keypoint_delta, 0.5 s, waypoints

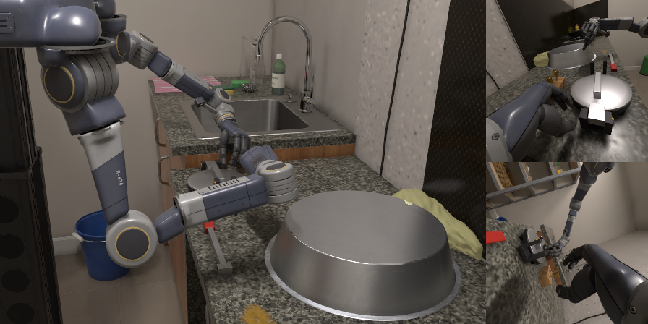R 48 488 1173, 22 64 74, -55 -54 63, 42, tips 15 18 124, 24 76 125, 6 75 125, -10 41 66, -22 39 59. L -34 572 1493, -15 85 -51, -72 26 64, 26, tips 15 -26 125, 24 -67 126, 6 -67 125, -10 -40 66, -22 -39 59. Base. Camera 617, 0 36 93, 100 -1 0

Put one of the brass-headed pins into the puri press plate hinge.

R529503626522485505470532481t500500500i500500500m500499500r500500500l500500500 L499500500500500500500500500t500500500i500500500m500500500r500500500l500500500 B500500500
